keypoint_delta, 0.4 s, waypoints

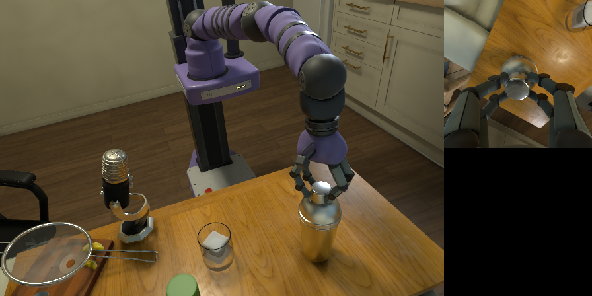R 152 468 469, 3 100 -7, -79 7 61, 30, tips 20 -23 146, 18 23 146, -18 24 146, -18 -24 146. Camera 702, -8 58 81, 99 13 0

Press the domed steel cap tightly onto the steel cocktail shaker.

R498471509541491459466506517t498475500i500524500m500524500r500476500
